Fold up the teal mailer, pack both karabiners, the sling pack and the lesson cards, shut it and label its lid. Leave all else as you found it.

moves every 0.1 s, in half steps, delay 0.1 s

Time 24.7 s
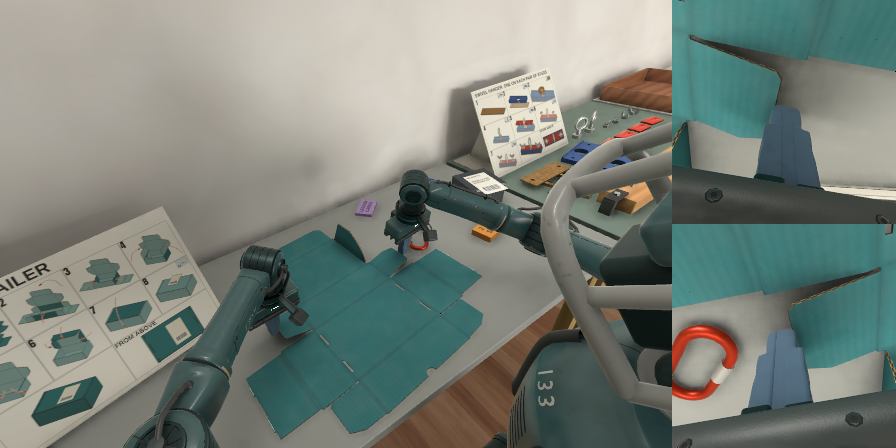C536 R529652424493598516419504441000e601624397 L450649365488598513420498440000e447595284

R498520499 L525474517507502488500
R497520497 L528478520510502485500
R497520497 L529484521511502483500
R495514496 L532496523511502486500
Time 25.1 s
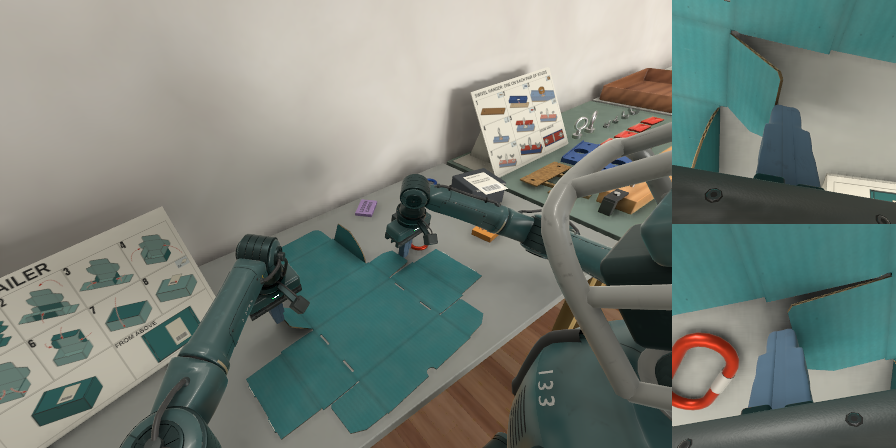C536 R530655424493598516419504441000e602626396 L454643368496598519420508441000e447595284

R495506496 L537506527510502488500
L543518529506502489500
R497502497 L540522530503502493500
L539518528504500495500
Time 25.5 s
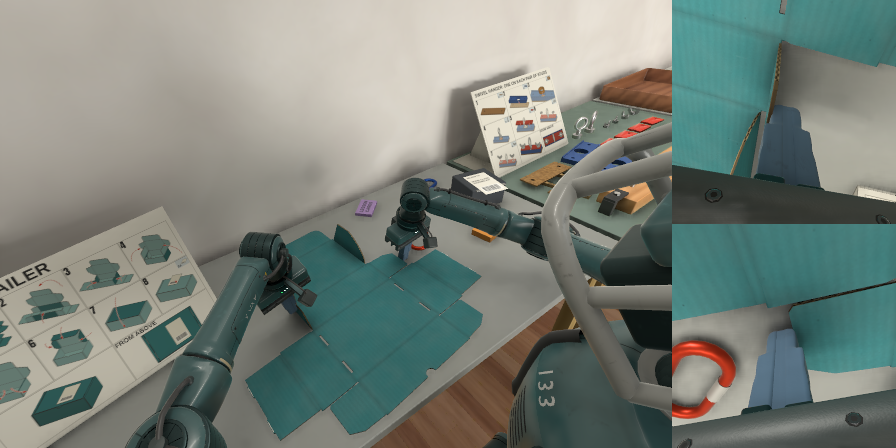C536 R529657424493598516419504441000e602627396 L462645374504597524420518442000e448597287

L537522527503500497500
L532530523501500498500
L529534521
L520534516
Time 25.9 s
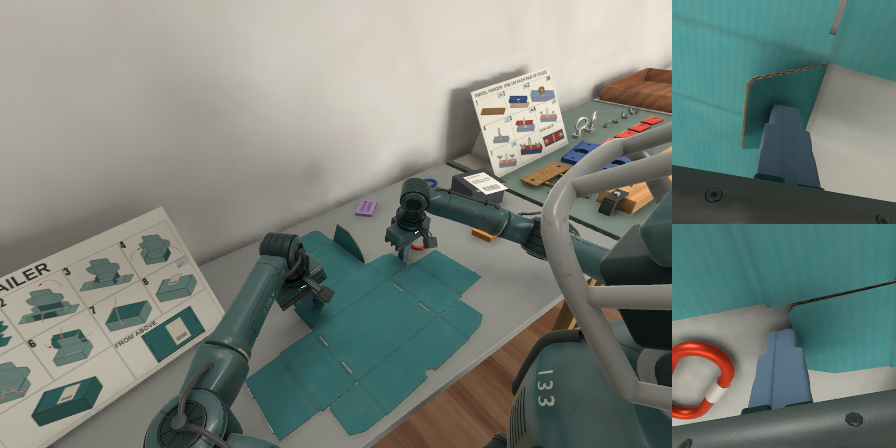C536 R529657424492598516419503441000e602627396 L468649379506596526421520443000e450599291

L514532511
L509528508
L506522505
L503512503
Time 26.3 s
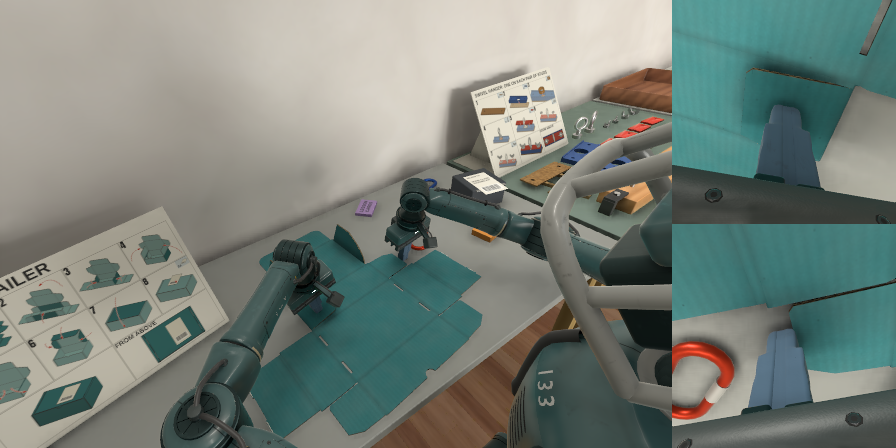C536 R529657424492598516419503441000e602627396 L472656381506596526421520443000e452602294

L503512503
hold
hold
R498494499
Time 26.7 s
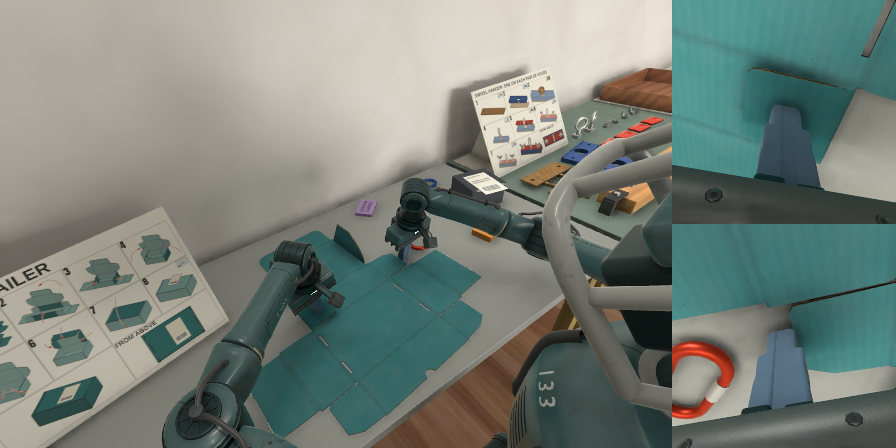C536 R529657423492598516419503441000e602627396 L472656381506596526421520443000e452602295

R498484499
R496480499
R496480499
R494482498e496484505
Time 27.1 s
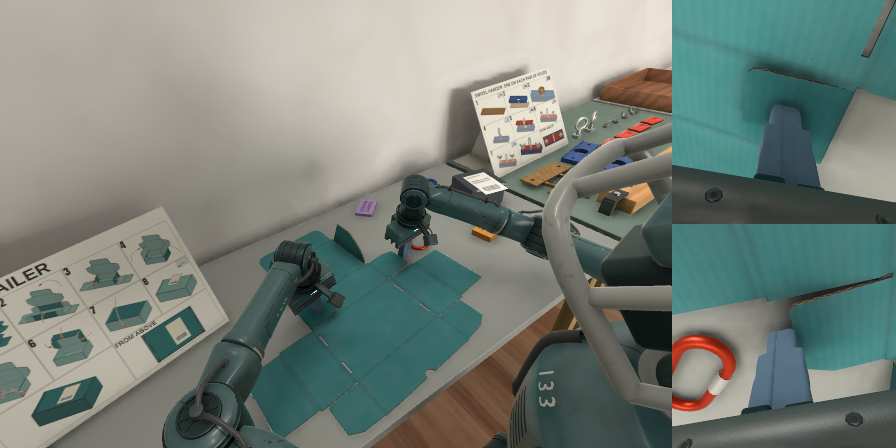C536 R529654423492598516419503441000e601625396 L472656381506596526421520443000e452602295

R493480497e498478506
R489476494497500503500e499476507
R486474492495500506500e498478506
R483474489492498509500e496490502
